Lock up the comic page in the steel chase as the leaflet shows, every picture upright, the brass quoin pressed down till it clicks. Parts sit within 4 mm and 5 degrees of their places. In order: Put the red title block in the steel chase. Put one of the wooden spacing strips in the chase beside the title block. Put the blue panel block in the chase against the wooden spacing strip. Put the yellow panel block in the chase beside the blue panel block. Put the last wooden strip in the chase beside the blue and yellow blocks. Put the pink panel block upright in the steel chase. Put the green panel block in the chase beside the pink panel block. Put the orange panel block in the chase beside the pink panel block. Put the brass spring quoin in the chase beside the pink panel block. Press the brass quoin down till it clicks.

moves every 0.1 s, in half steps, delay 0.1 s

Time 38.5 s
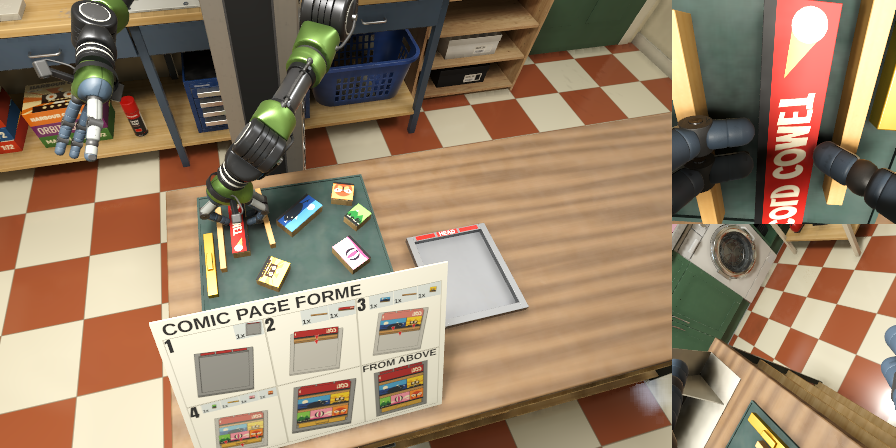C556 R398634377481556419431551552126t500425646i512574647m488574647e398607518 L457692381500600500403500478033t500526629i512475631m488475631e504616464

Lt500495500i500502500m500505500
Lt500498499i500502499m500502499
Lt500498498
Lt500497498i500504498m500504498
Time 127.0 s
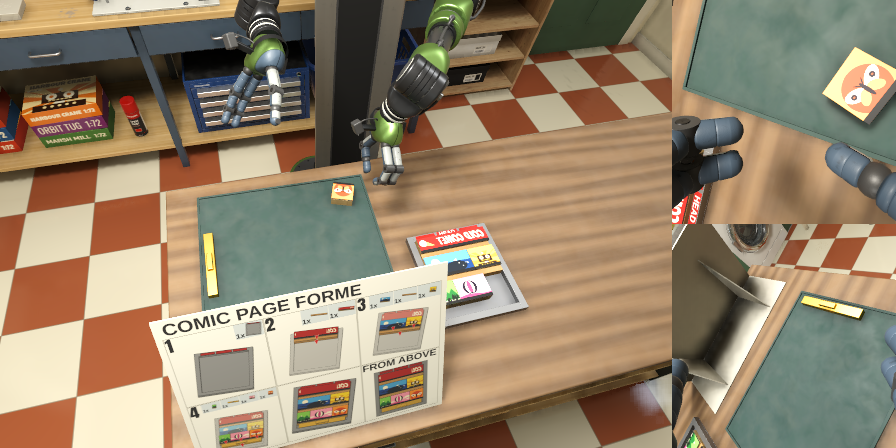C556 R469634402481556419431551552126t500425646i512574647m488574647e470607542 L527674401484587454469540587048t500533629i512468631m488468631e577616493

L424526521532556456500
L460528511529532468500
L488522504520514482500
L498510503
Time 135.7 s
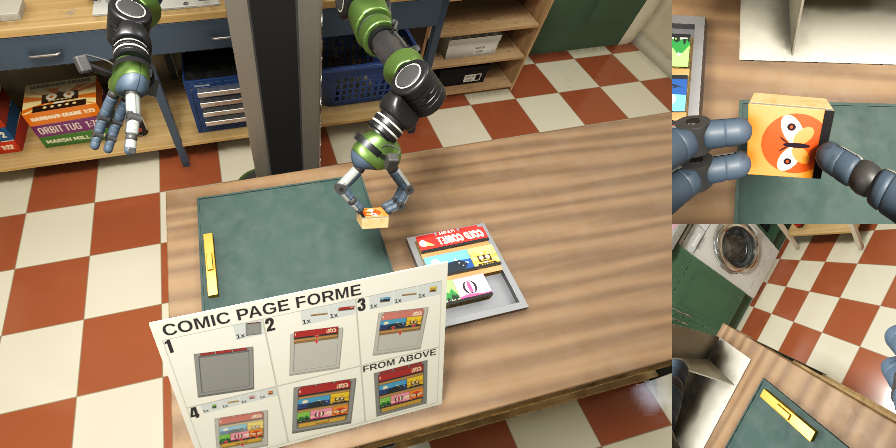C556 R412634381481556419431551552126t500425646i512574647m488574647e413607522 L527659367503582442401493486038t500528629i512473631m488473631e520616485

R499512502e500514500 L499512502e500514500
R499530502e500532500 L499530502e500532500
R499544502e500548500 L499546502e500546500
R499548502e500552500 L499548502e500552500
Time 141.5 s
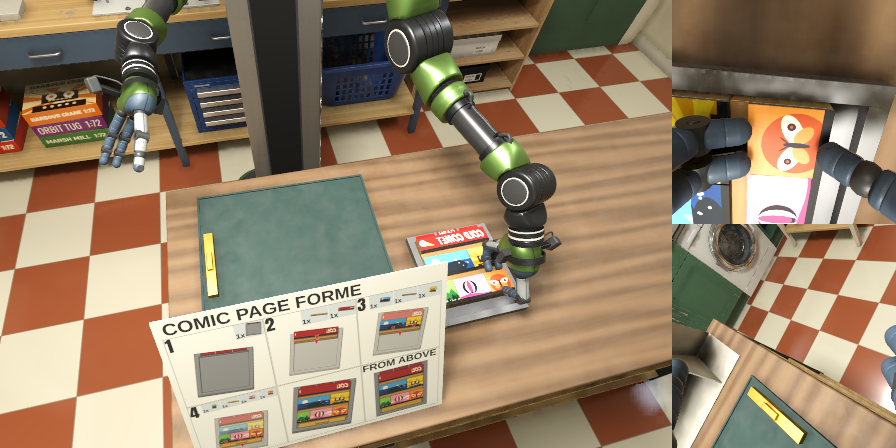C556 R412644381481556419431551552126t500425646i512574647m488574647e413617522 L596692349501600500525500403038t500528629i512473631m488473631e547614438

L499488502t500505501i500495500m500495500
L499484502m500496500
L499478502i500497500
L498472503
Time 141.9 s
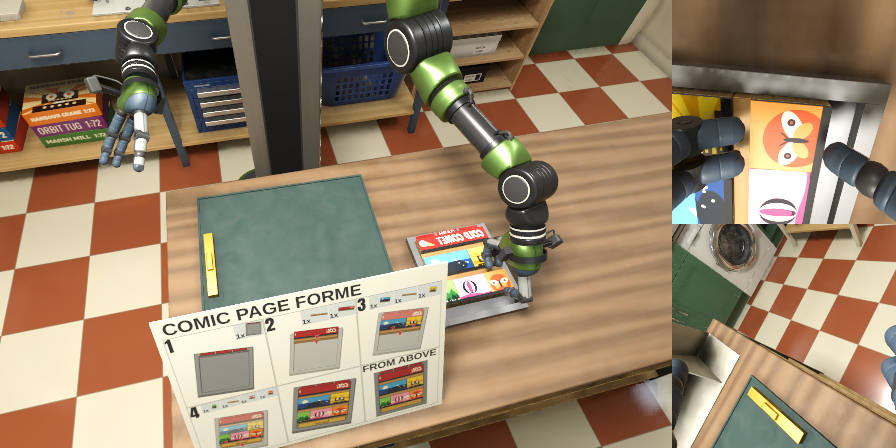C556 R412644381481556419431551552126t500425646i512574647m488574647e413617522 L596690349501600500525500403047t500532630i512469631m488469631e547614438

L498470503
L499472502
L499480502
hold
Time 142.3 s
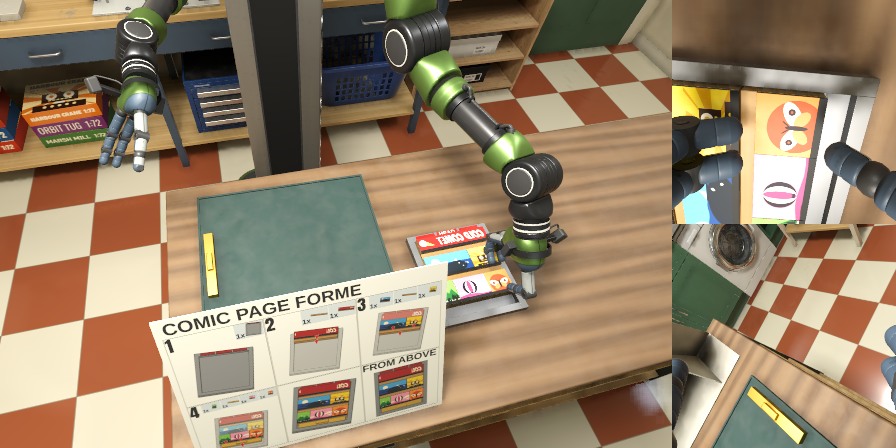C556 R412644381481556419431551552126t500425646i512574647m488574647e413617522 L596685350501600500525500403048t500533630i512468631m488468631e546615439

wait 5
L499496502
hold
hold
hold
L479492504491504495500t500492500i500508500m500508500
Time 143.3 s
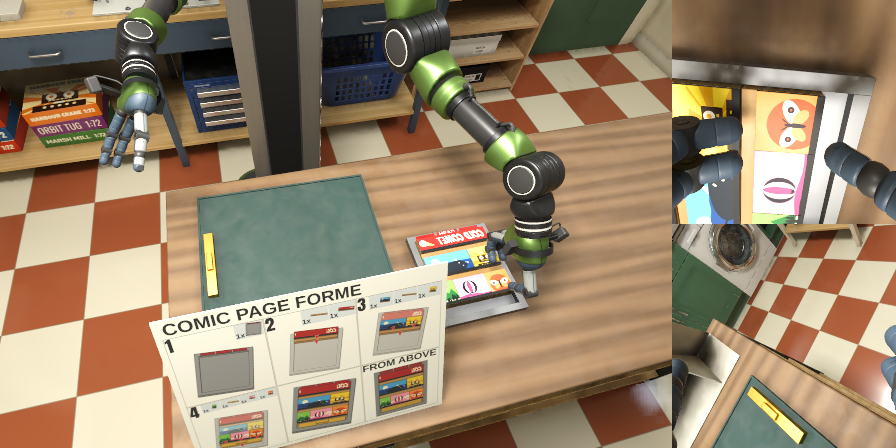C556 R412644381481556419431551552126t500425646i512574647m488574647e413617522 L596685350501600500525500403048t500533630i512468631m488468631e546615439

L455486505478510489500t500488500i500512500m500512500
L418478508467518482500t500488500i500512500m500512500
R498498503 L389468512455526477500t500491500i500509500m500509500
L365464514450532474500t500496498i500503499m500503499
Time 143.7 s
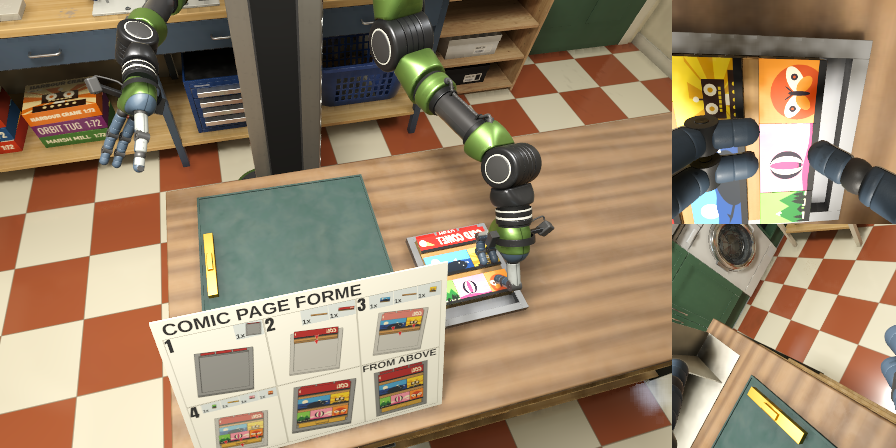C556 R412644381481556419431551552126t500425646i512574647m488574647e413617522 L587682350507599487517486403026t500522630i512479631m488479631e540620447

L352464515447538475500t500497500i500503500m500503500
L349468513451542477500t500498499i500502499m500502499
L347476512456544480500t500494497i500505498m500505498
L346482511462546481500t500499500i500501500m500501500
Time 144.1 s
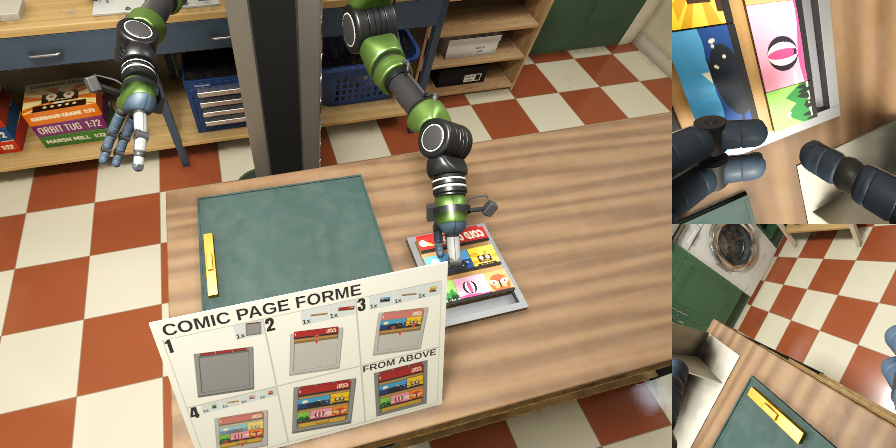C556 R412644381481556419431551552126t500425646i512574647m488574647e413617522 L565677351514590459495460409019t500518629i512482631m488482631e526626469

L346488511467546485500t500497499i500503499m500503499
L346490511473548486500t500501502i500501501m500501501
L345494508481548489500t500498500i500502500m500502500
L345496508488550488500t500501501i500499501m500499501
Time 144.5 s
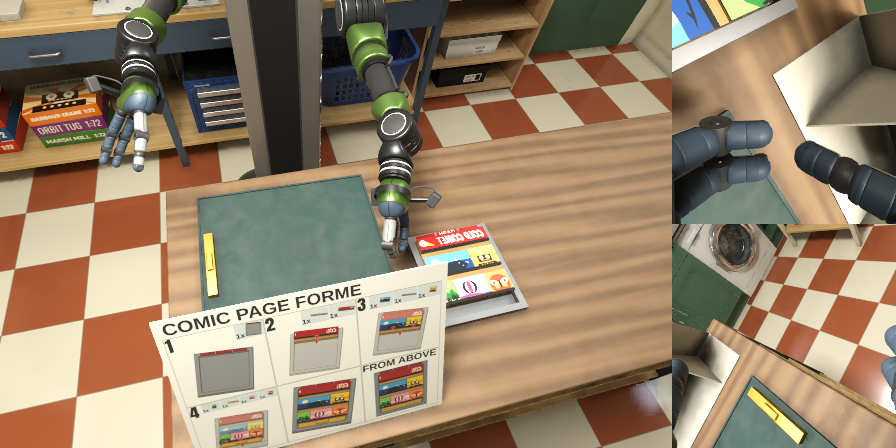C556 R412644381481556419431551552126t500425646i512574647m488574647e413617522 L535674353508578438463444426013t500515629i512485630m488485630e521626483

L344498505495550490500i500500501m500500501
L344500505502550489500
L344500505510550487500
L344500505518550485500
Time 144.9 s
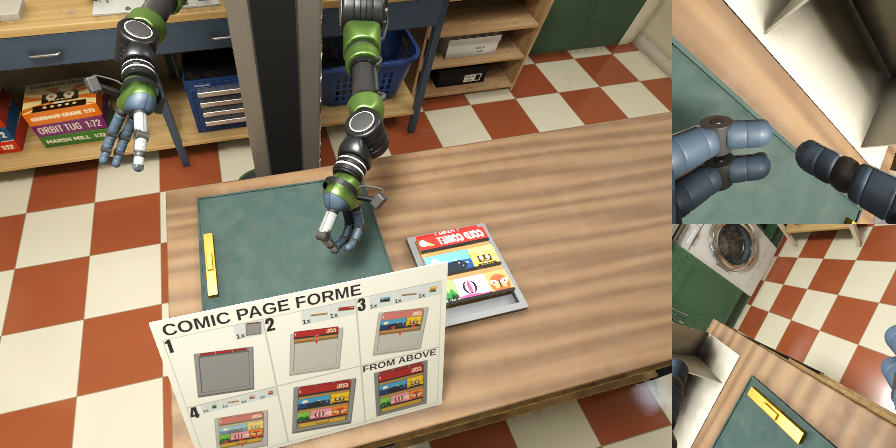C556 R412644381481556419431551552126t500425646i512574647m488574647e413617522 L508674353495576435440446441014t500516629i512485631m488485631e522626485

L343498504527550483500
L344498503533548480500
L344500503540546477500
L344502503546544474500
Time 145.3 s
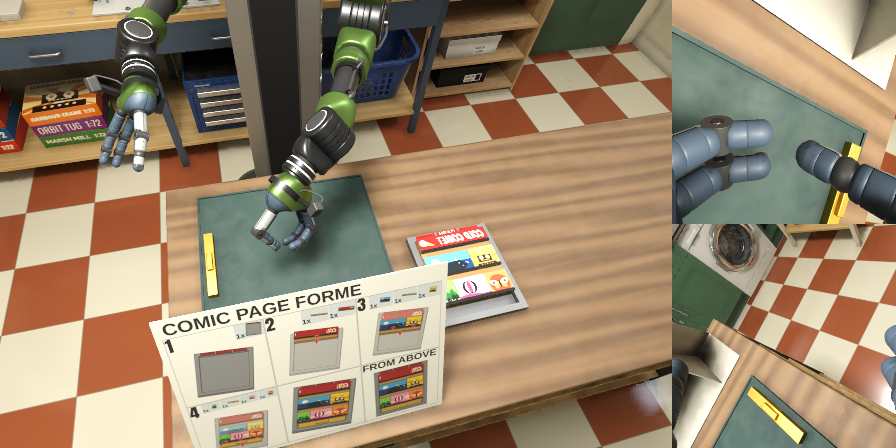C556 R412644381481556419431551552126t500425646i512574647m488574647e413617522 L481674355487586451420462454014t500516629i512485631m488485631e522627476

L345504501553542471500
L352506501554536470500
L369512500552532469500
L407520502544522473500
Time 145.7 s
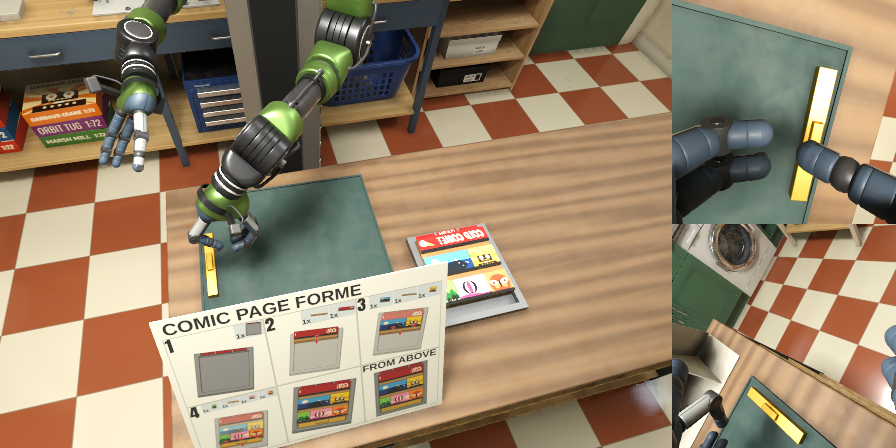C556 R412644381481556419432551552126t500425646i512574647m488574647e413617522 L457675355493597477407486467014t500516629i512485631m488485631e512623453

L447526503536514480500
L479520504522506488500
hold
hold
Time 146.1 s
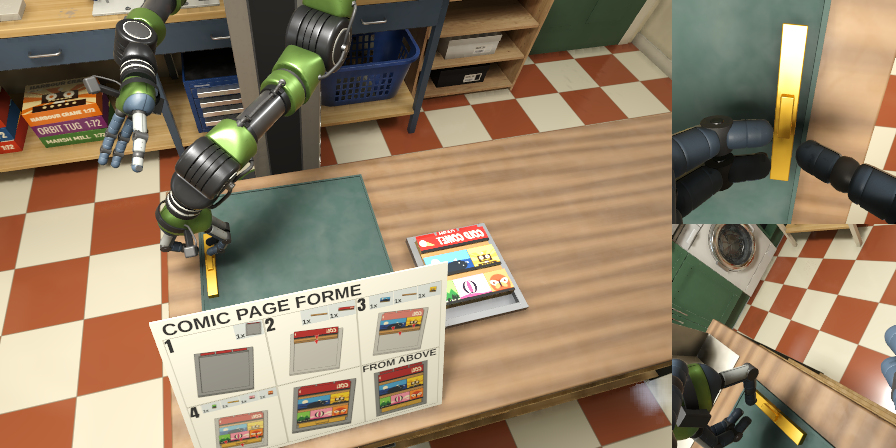C556 R412644381481556419432551552126t500425646i512574647m488574647e413617522 L445680356507600501403507476014t500516629i512485631m488485631e500614436

hold
hold
hold
hold
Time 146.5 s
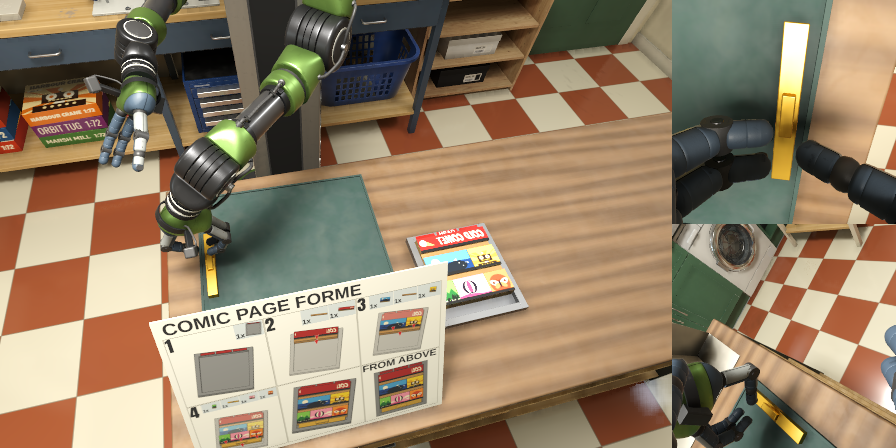C556 R412644381481556419432551552126t500425646i512574647m488574647e413616522 L445680356507600501403507476014t500516629i512485631m488485631e499613435

L502500501
L504500500
hold
hold
hold
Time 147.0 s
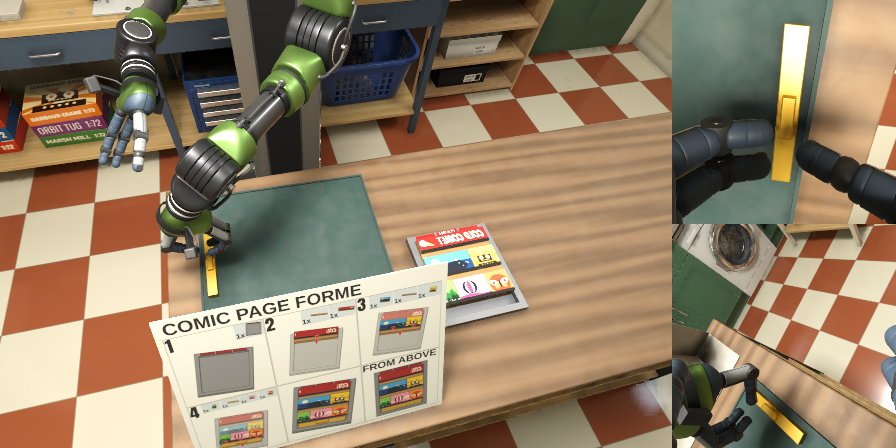C556 R412644381481556419432551552126t500425646i512574647m488574647e413617522 L445680356507600501403507476014t500516629i512485631m488485631e499613435

hold
L501510503
L501520505
L501532505
L501536505502500501500
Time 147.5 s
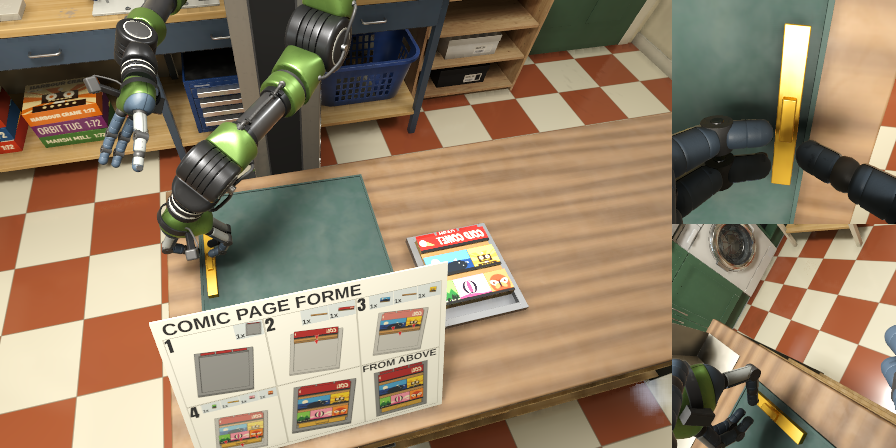C556 R412644381481556419432551552126t500425646i512574647m488574647e413617522 L445682356507600501403507476014t500516629i512485631m488485631e499613435

L501538503
L502538504
L502532504
L501524503
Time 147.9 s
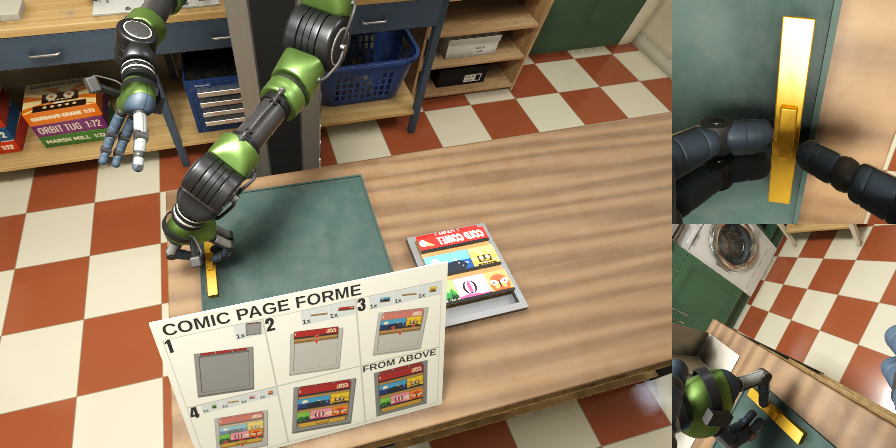C556 R412644381481556419432551552126t500425646i512574647m488574647e413617522 L445688356507600502403507476014t500516629i512485631m488485631e499613434

L501514503
hold
hold
hold
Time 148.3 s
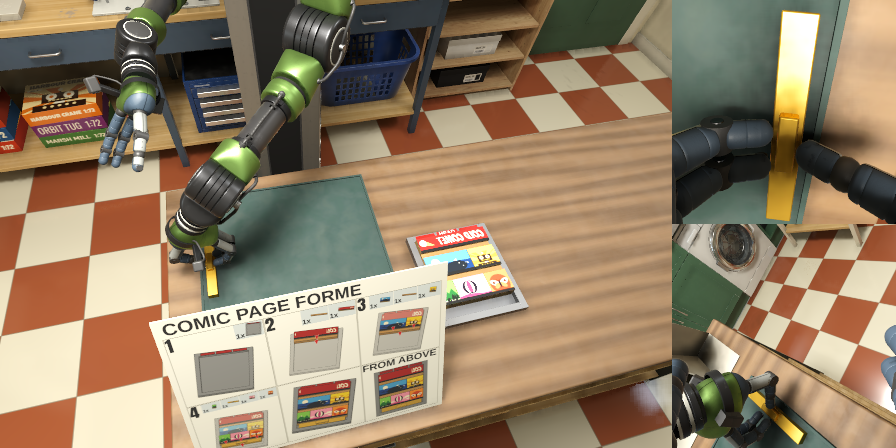C556 R412644381481556419432551552126t500425646i512574647m488574647e413617522 L446692356507600502403507476014t500516629i512485631m488485631e498612433

Lt500496501i500505500m500505500
hold
Lt500495500i500506499m500506499
Lt500499500i500506500m500506500
Lt500498499i500502499m500502499
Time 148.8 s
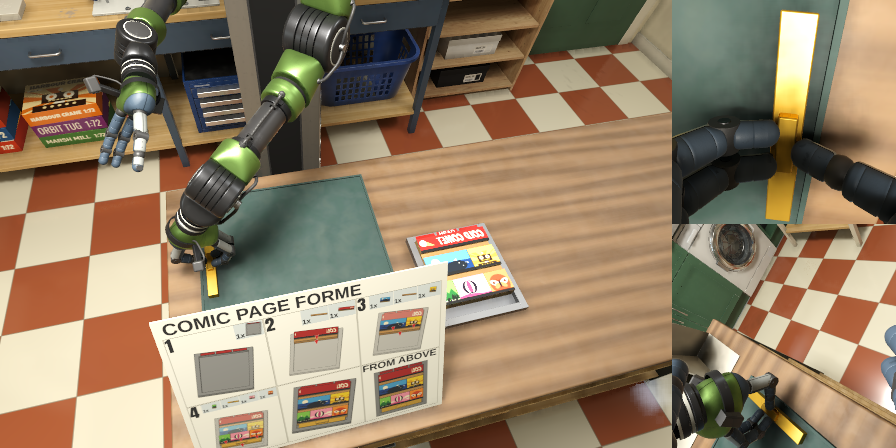C556 R412644381481556419432551552126t500425646i512574647m488574647e413617522 L445692356506600502403507476007t500513630i512489631m488489631e498612433

Lt500496497i500502498m500502498
hold
L500498500t500495498i500503499m500503499
Li500503499m500504499
L502494501t500496499i500504498m500504498
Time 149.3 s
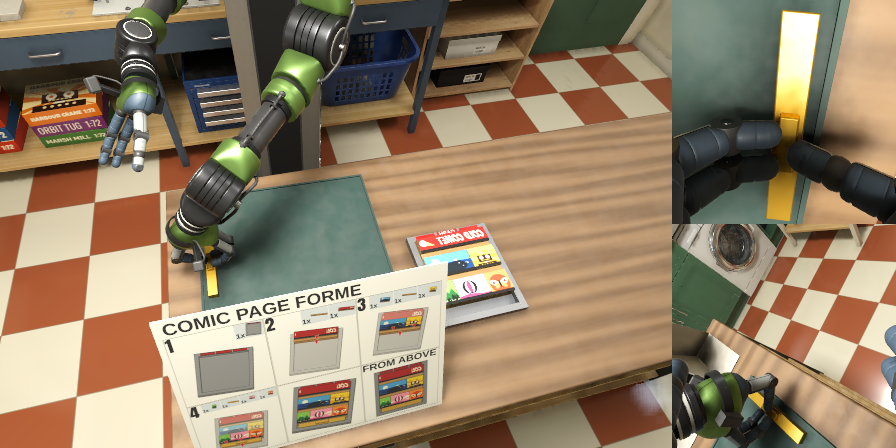C556 R412644381481556419432551552126t500425646i512574647m488574647e413617522 L446692356506600502403507476003t500510628i512490631m488490631e498612433

L502492501t500496498m500505497
L505476503497500501500
L514458508493498503500t500494496i500505497m500505497
L541448521481492512500
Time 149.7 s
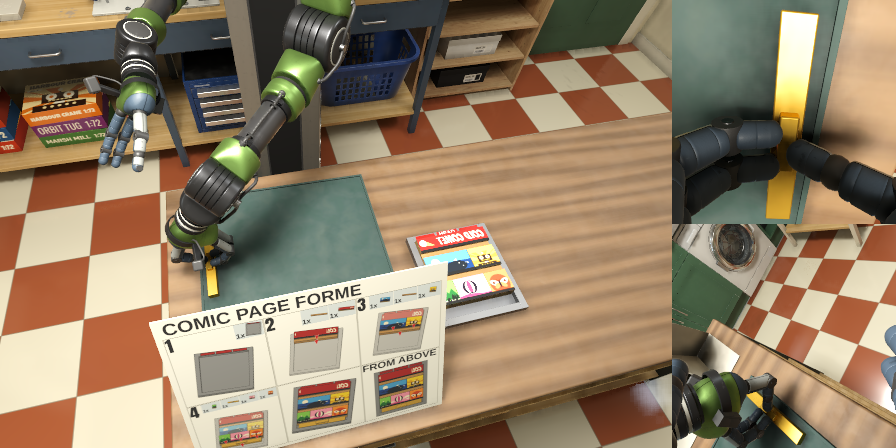C556 R412644381481556419432551552126t500425646i512574647m488574647e413617522 L446691356506600502403507476003t500510629i512490631m488490631e499613434

L575446534469486521500
L608452550458478526500t500493496i500506497m500506497
L632456560454470528500t500492495
L646466561456464527500i500507496m500507496
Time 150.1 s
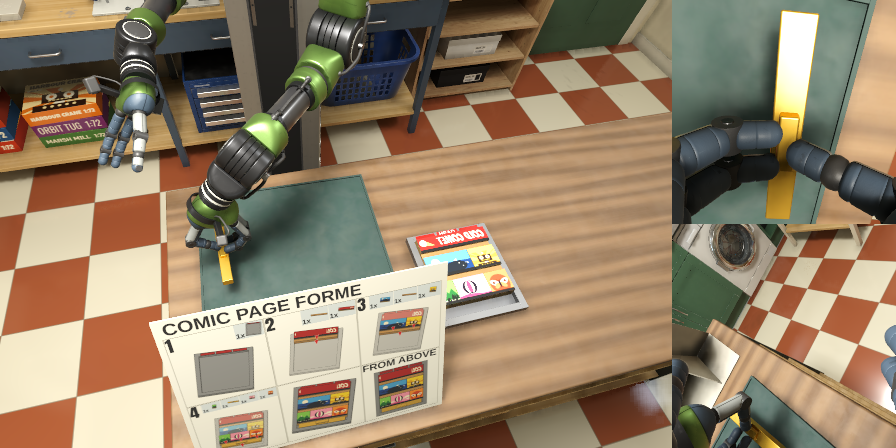C556 R412644381481556419432551552126t500425646i512574647m488574647e413616522 L456682360497599486405493469003t500510629i512490631m488490631e511622452

L653470553459458524500t500491494
L655476538465452523500
L657480528471448520500
L658486514478444517500
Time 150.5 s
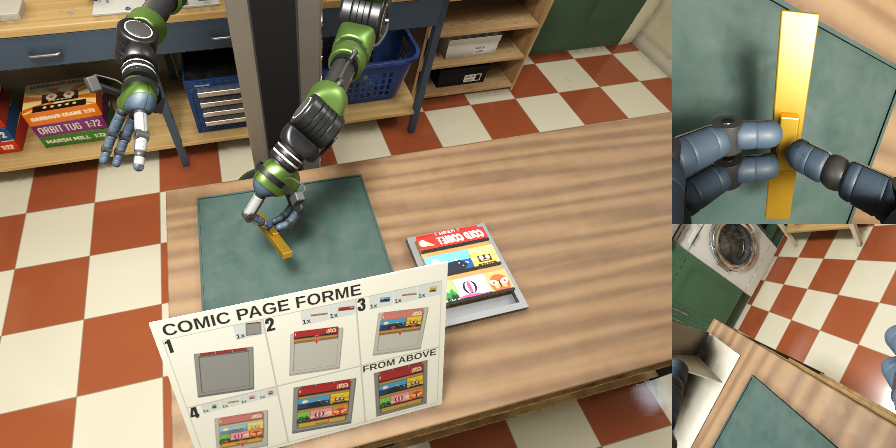C556 R412644381481556419431551552126t500425646i512574647m488574647e413617522 L481676369488591461418469453003t500510629i512490631m488490631e524626482

L658490506482442515500
L659494494487440513500
L659498485493440512500
L658500475498440511500
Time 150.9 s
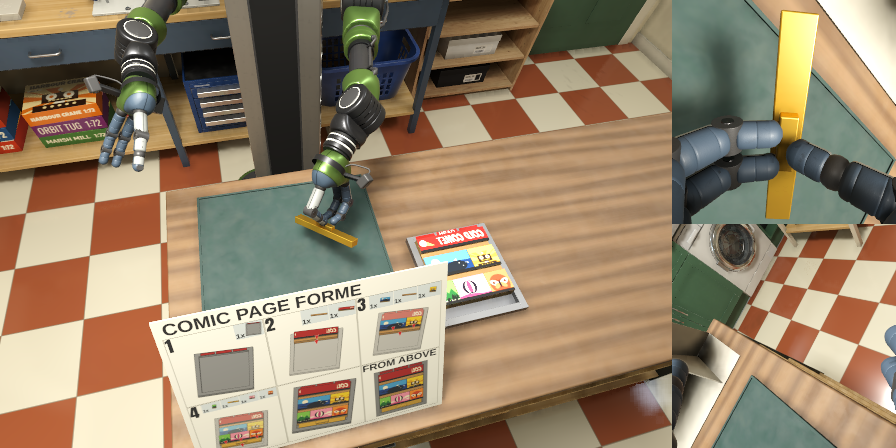C556 R412644381481556419431551552126t500425646i512574647m488574647e413617522 L505674370493585448438456435003t500510629i512490631m488490631e522625496

L656504467504440512500
L655506457510442511500
L653508449514446511500
L650510439520448513500
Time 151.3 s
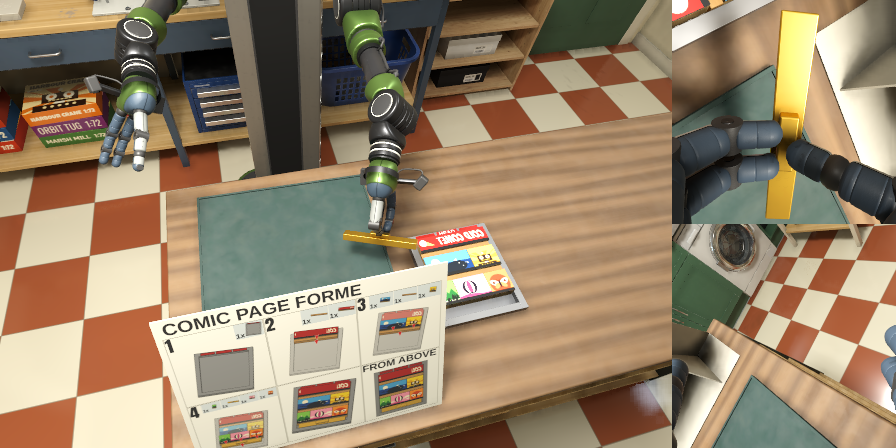C556 R412644381481556419431551552126t500425646i512574647m488574647e413617522 L536675364506586449471452417003t500510629i512490631m488490631e519626491

L648512431527452514500
L644514422533456515500
L640516412539460517500
L631518412544464520500
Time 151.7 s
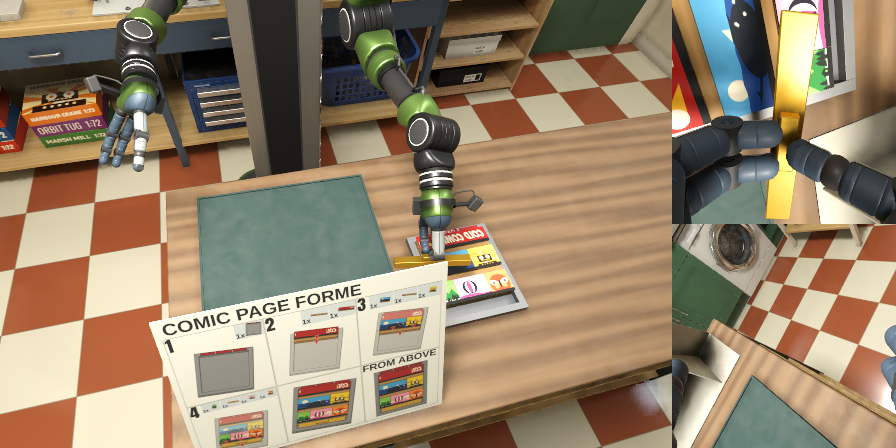C556 R412644381481556419431551552126t500425646i512574647m488574647e413617522 L561677353510593464500464407003t500510629i512490631m488490631e525626470

L618520418547468519500
L590524438543478517500
L555528463537486516500
L526524485526492511500
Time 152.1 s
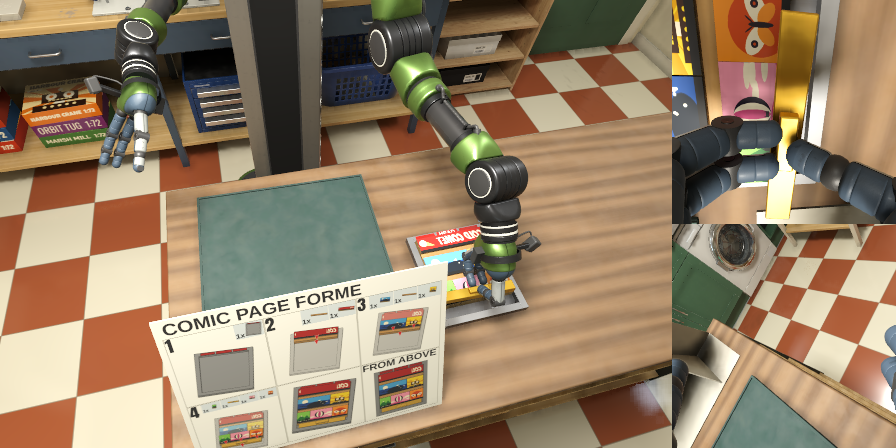C556 R412644381481556419431551552126t500425646i512574647m488574647e413617522 L582682338503600492521491403003t500510629i512490631m488490631e540616438

hold
Lt500490493
hold
hold
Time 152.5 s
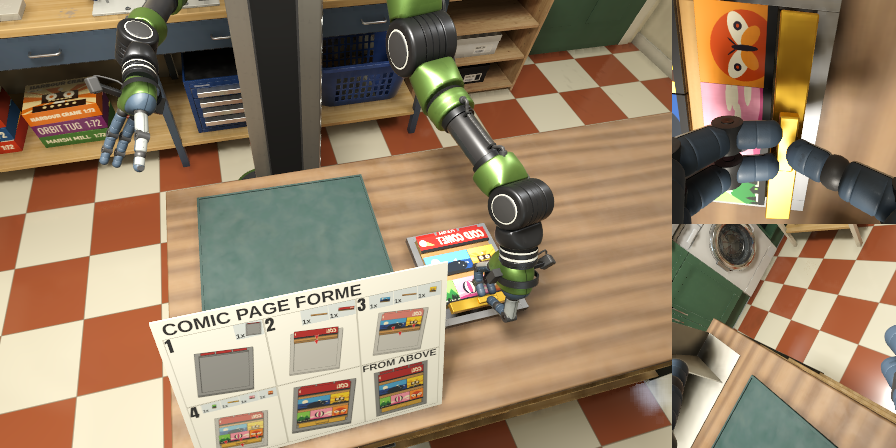C556 R412644381481556419431551552126t500425646i512574647m488574647e413616522 L585686337498600504525504403003t500510629i512490631m488490631e546609428

hold
hold
hold
L496496502
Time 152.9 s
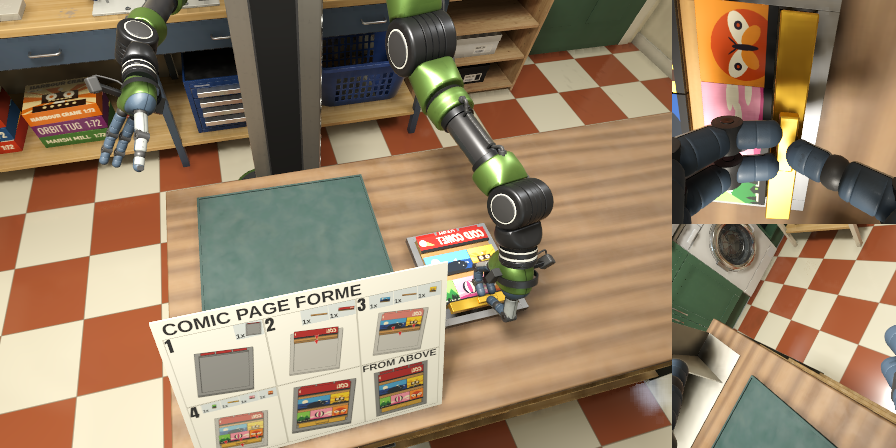C556 R412644381481556419431551552126t500425646i512574647m488574647e413617522 L585686337498600503525504403003t500510629i512490631m488490631e546609428

hold
hold
hold
L499502502
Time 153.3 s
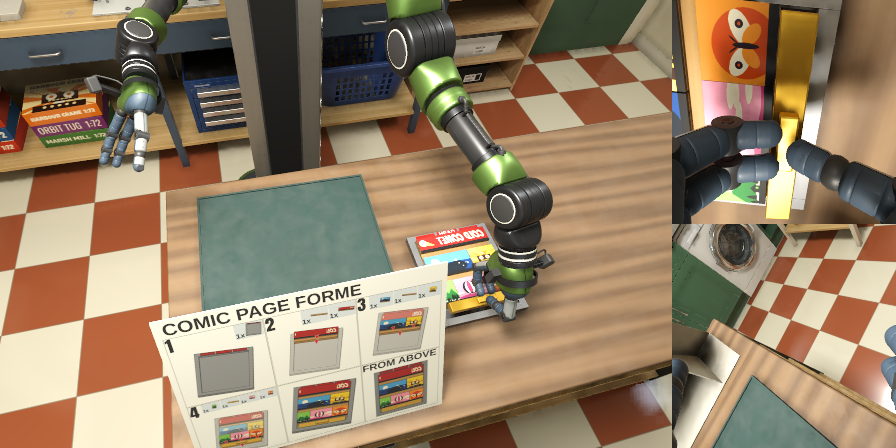C556 R412644381481556419431551552126t500425646i512574647m488574647e413616522 L585686337499600503525504403003t500510629i512490631m488490631e545609428

L499508502500502500500
L499514502
L499516502
L499516502
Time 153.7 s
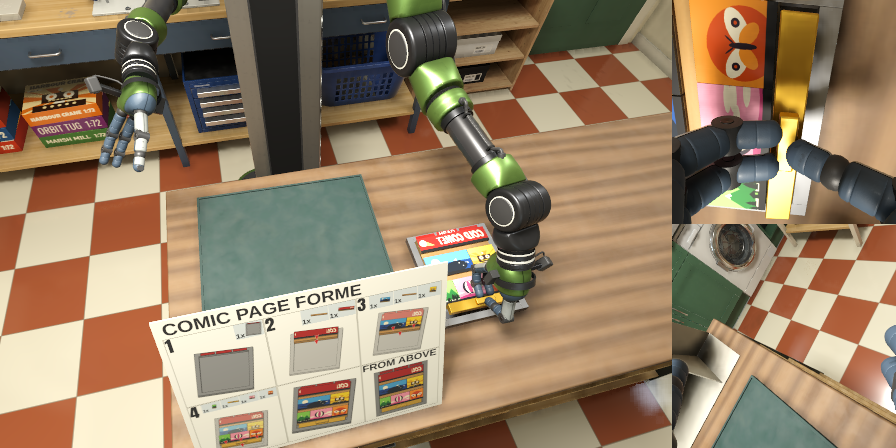C556 R412644381481556419431551552126t500425646i512574647m488574647e413616522 L585688337498600504524504403003t500510629i512490631m488490631e546609428

L499516502
L499514502
L497512501
hold
